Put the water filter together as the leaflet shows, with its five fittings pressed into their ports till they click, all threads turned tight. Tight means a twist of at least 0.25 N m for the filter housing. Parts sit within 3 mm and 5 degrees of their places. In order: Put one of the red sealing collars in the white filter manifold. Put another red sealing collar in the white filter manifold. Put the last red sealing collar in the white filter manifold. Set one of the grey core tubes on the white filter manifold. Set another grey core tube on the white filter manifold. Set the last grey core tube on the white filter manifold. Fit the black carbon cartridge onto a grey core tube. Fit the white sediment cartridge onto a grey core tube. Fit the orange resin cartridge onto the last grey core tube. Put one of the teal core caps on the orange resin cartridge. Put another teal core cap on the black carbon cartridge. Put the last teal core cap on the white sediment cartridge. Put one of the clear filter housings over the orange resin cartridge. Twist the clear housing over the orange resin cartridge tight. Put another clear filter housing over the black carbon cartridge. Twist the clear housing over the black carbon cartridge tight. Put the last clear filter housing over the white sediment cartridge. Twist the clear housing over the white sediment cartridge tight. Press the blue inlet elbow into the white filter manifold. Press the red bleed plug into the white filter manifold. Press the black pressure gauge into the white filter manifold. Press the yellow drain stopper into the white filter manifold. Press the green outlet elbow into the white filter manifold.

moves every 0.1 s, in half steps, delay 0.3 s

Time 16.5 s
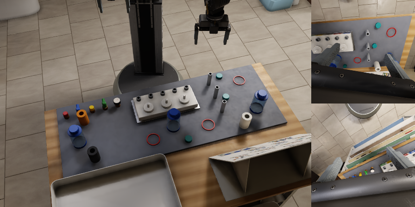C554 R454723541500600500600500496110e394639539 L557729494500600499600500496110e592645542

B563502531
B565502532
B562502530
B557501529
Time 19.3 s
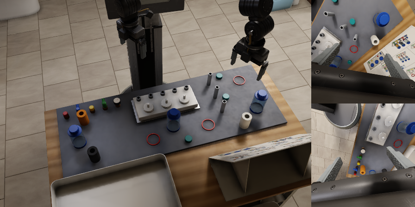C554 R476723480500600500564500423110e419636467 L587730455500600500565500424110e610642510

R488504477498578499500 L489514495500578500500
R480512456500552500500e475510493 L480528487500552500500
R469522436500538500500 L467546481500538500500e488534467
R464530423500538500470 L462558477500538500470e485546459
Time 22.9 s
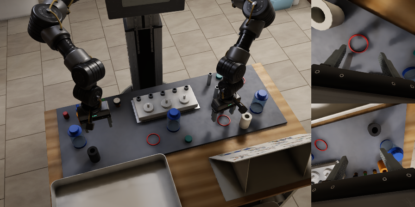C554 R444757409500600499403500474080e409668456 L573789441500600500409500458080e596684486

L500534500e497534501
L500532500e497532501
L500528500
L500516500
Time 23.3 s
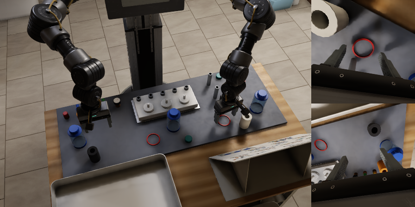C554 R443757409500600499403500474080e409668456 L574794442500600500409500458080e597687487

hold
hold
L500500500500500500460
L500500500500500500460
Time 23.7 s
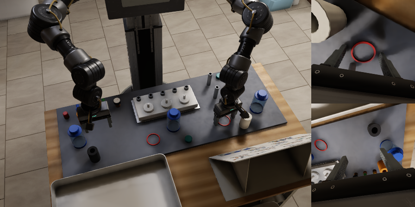C554 R443757409500600499403500474080e409668456 L574798442500600500409500458080e596692487

L500500500500500500460
L500500500500500500460
L500500500500500500460
L499500502500500500490
L499498502500500500490
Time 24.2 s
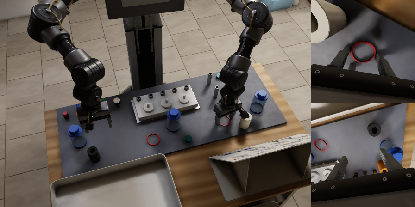C554 R443757409500600499403500474080e409668456 L574798442500600500409500458059e596692487

L500498500500500500490
hold
L500500500
hold
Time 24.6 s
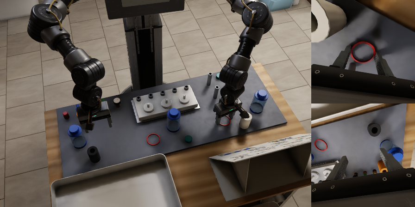C554 R443757409500600499403500474080e409668456 L574798442500600500409500458058e596692487

hold
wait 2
L495472502
L485442504
L463418510498504499500
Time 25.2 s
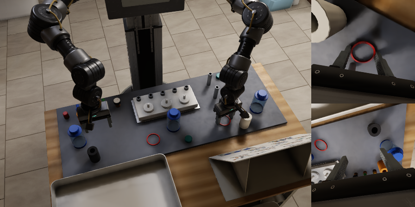C554 R443757409500600499403500474080e409668456 L574798442500600500409500458058e596692487

L439416519500506500500
L417426525500506500500
L403442527502506501500
L395460530503508499500e453470477
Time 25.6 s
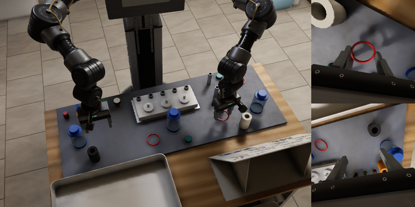C554 R443757409500600500403500474080e409668456 L568785444500600499409500459058e597683487

L390470531502510501500e441476474
L387480533500510500500
L384488534500508500500
L385494533500508500500
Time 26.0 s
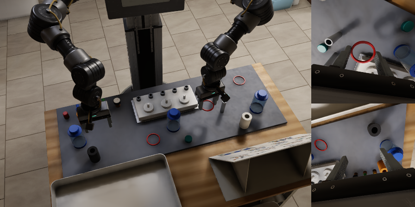C554 R443757409500600499403500474080e409668456 L549776449500600500407500464058e589677484

L387500533502508501500
L392506531502510501500
L402510529500508500500
L425514522500506500500
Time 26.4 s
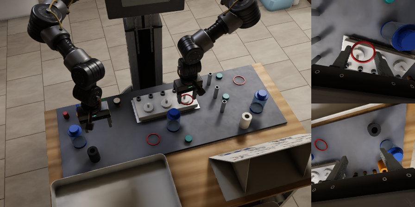C554 R443757409500600499403500474080e409668456 L526774456500600500405500469058e575677479

L450514515
L475508507499502502500
hold
hold
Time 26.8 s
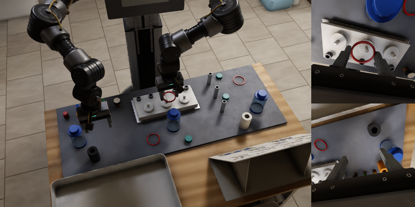C554 R443757409500600499403500474080e409668456 L512776460501600500404501473058e564680476

L502500501
hold
L500510500
L501530498e492512499
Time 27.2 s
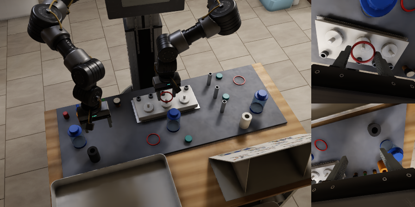C554 R443757409500600499403500474080e409668456 L510777460500600500403500474058e562681476

L502544496e490522498
L502544496e493530497
L501534498e496528498
L502528501
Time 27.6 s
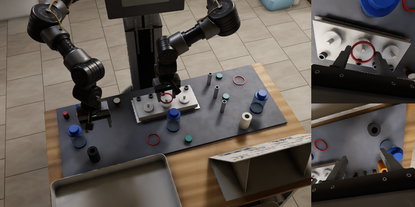C554 R443757409500600499403500474080e409668456 L510781460500600500403500474058e562682476

L502522501
L500520500
L500514500
hold
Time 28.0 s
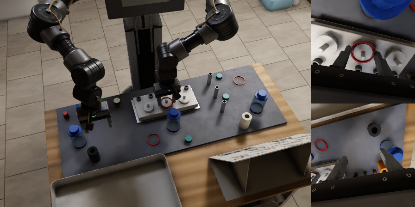C554 R443757409500600499403500474080e409668456 L510788460500600500403500474058e560688476

L500502500
hold
hold
L500500500500500500514
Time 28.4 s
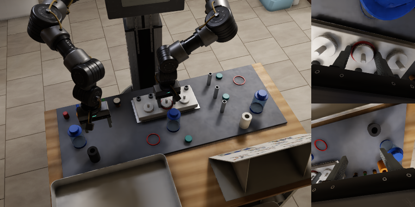C554 R443757409500600499403500474080e409668456 L510790460500600500403500474058e560689476

hold
hold
hold
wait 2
R524508506500510500500 L500476500
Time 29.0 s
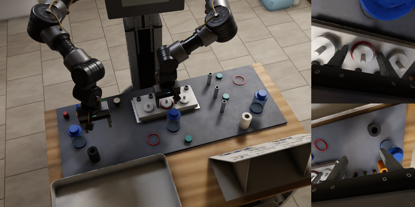C554 R443757409500600499403500474080e409668456 L510790460500600500403500474072e560689476

R548518510500520500500 L504450502
R576534516502528501500 L521424507
R589544515500534500500 L546418516500500500508
R597552518500536500500 L570424524
R597554518500536500500 L589436530
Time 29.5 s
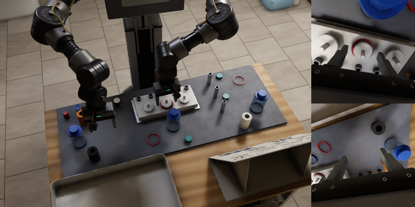C554 R451761410500600500401500485080e414671455 L511782460500600500403500474072e563683476

R595556518500536500500 L602450536e603450534
R592558519500536500500 L607458536
R592558519498536499500 L612464538
R590558518498534499500 L612468538
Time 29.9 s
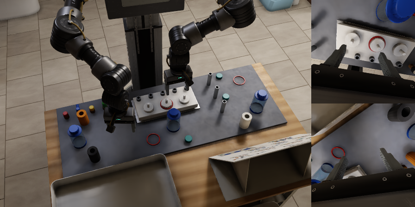C554 R469771414500600501400500509080e429681454 L527769465500600499403499474080e580673480

R585556515497532501500 L612474538
R577554514500528500500 L612478538
R556542512500522500500 L612480538
R534530506500514500500 L612482538e591488581
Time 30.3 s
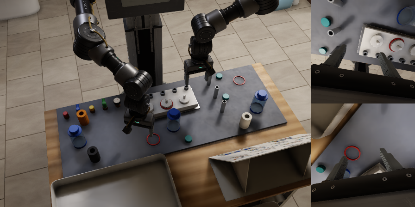C554 R485781417500600500404500529080e441689456 L546763471500600499403499474080e595668488

R516516503 L612482538e586488588
R504506500498502499500 L611484540e583492595
R498500499 L612488538e574502596
L612490538e569506600
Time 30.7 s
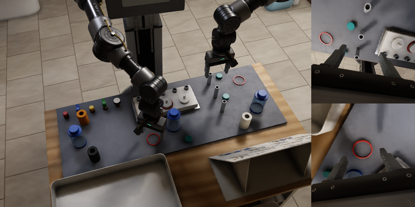C554 R495789419500600501409499542080e456697461 L568759479500600499403499474080e615666502

L610492537
L600496535
L577502527
L552504516
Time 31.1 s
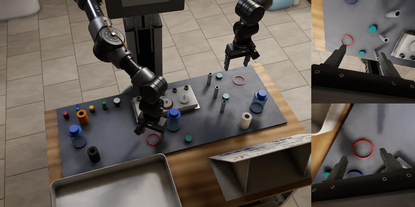C554 R495789419500600500409500542080e457698462 L592757487499600499403499474080e633666527

L525504509
L508500501
hold
hold
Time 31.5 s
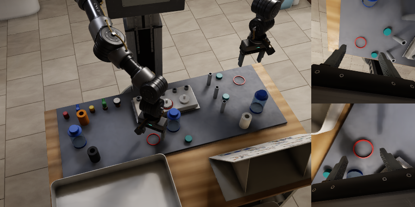C554 R495789419500600500409500542080e457698461 L603757491499600500403499474080e638669536

hold
R500524500
R500544500
R502552501
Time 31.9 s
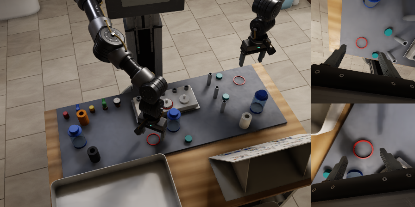C554 R495789419500600500409500542080e457698461 L604757491500600500403500474080e638669537

R503536499
R500520500
hold
hold
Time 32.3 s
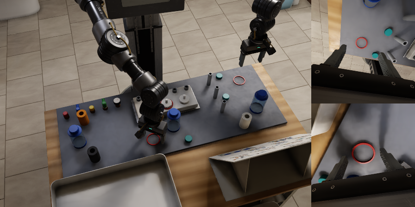C554 R495797419500600500409500542080e461704465 L604757491500600500403500474080e638669537

R500500500500500500460
R500500500500500500460
R500500500500500500460
R500500500500500500460
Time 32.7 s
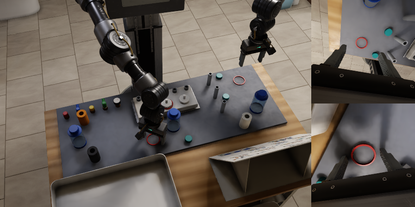C554 R495798419500600500409500542080e462705465 L604757491500600500403500474080e638669537

R500498500500500500460
R499500502500500500490
R500500500500500500490
R500500500500500500490
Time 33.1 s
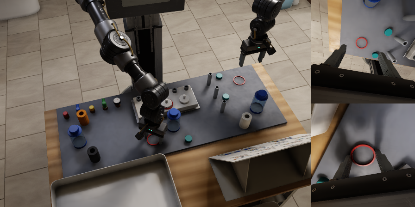C554 R495798419500600500409500542057e462705465 L604757491500600500403500474080e638669537

hold
hold
hold
hold
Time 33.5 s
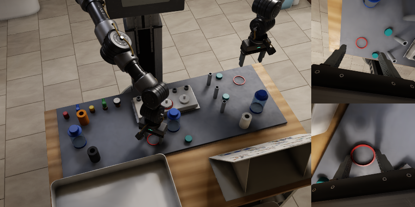C554 R495798419500600500409500542057e462705465 L604757491500600500403500474080e638669537

R498476499
R498450504500498500500
R496426520500488500500e436430461
R492420542500478500500
R487428560500468500500
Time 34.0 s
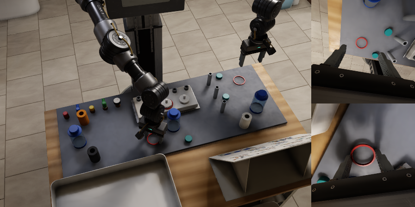C554 R495796418500600500409500542057e462704465 L604757491500600500403500474080e638669537

R486448571502462501500e435446478
R486466577502458501500e450448485
R488478578502458501500
R488484578503458499500
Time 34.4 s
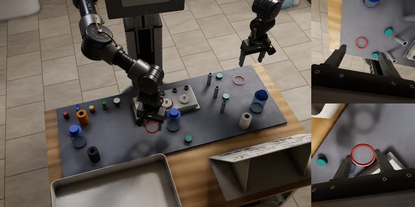C554 R494782427500600499404500527057e448691458 L604757491500600500403500474080e638669537

R488490578503458499500
R487494575502458501500
R487500569502462501500
R492504553502470501500
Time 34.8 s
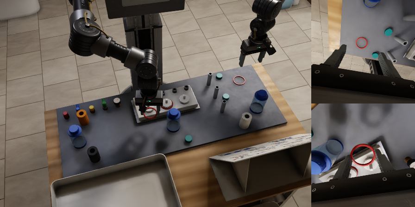C554 R492777441500600499400500500057e439683455 L604757491500600500403500474080e638669537

R495508535502480501500
R496506518
hold
hold
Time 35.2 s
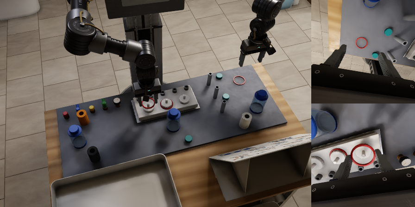C554 R490777453500600500403500477057e435682455 L604757491500600500403500474080e638669537

hold
R500520500
R502538501
R502544501
R500536500
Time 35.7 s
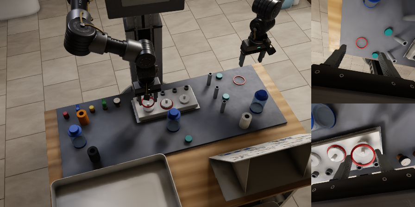C554 R489778455500600500403500474057e435683455 L604757491500600500403500474080e638669537

R500528500
R499524502
R500520500
R499518502
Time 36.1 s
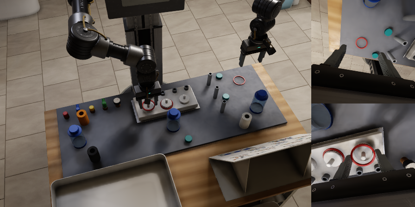C554 R490785455500600500403500474057e436687455 L604757491500600500403500474080e638669537

R500512500
hold
hold
R500500500500500500515
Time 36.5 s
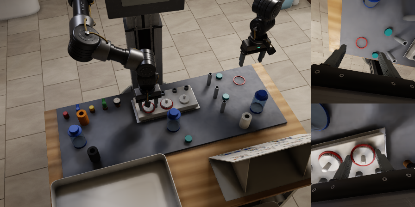C554 R490789455500600500403500474057e436691455 L604757491500600500403500474080e638669537

hold
hold
hold
hold
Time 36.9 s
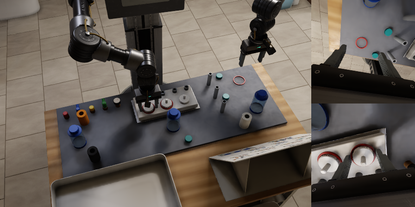C554 R490790455500600500403500474072e437691455 L604757491500600500403500474080e638669537

hold
R500476500e498474499 L498526510
R496448498500500500490 L493556521
R486422487 L493588532e505540498
R468412473 L492602534
R446418454 L490608533
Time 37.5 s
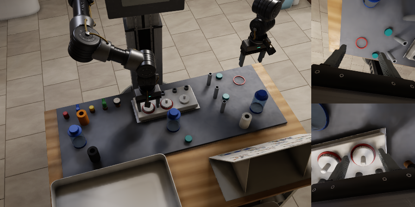C554 R490789455500600500403500474072e437690455 L603758491500600500403500474080e638669537

R427430442 L490602528e502568495
R417442431 L493580521e503556499
R412452426e455478504 L496554514e500540500
R411462424e431472507 L499526506
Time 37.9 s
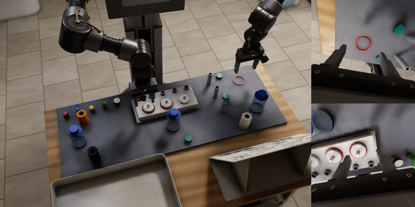C554 R484773450500600500403500474062e430678454 L602777497500600500403500474080e639678535

R409466423e437468509 L499510502
R407472424
R405476423
R406480421
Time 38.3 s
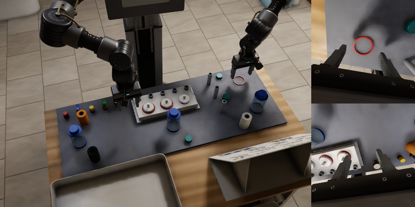C554 R468763436500600500403500474062e416671455 L601789500500600500403500474080e639687535

R408484420
R413488425
R418492429
R435498445
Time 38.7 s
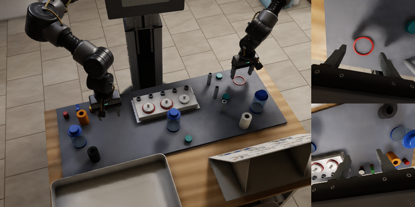C554 R450758421500600500403500474062e406667457 L601789500500600500403500474080e639687535

R457502464
R479504482
hold
R500500500
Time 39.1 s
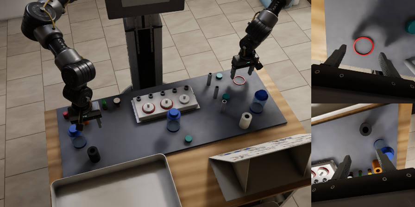C554 R433757407500600501403501474062e404668457 L601789500500600500403500474080e639687535

hold
hold
L498522499
L497544501
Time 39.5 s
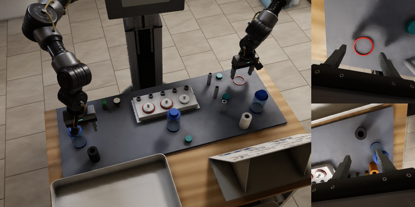C554 R432757405500600500403500474062e404668457 L601789500500600500403500474080e639687535

L499550502
L502538501
L500520500
hold
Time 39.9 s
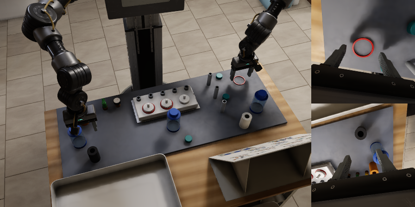C554 R432757405500600500403500474062e404668457 L601793500500600500403500474080e638689534

hold
L499498502500500500460
L500500500500500500460
L500500500500500500460
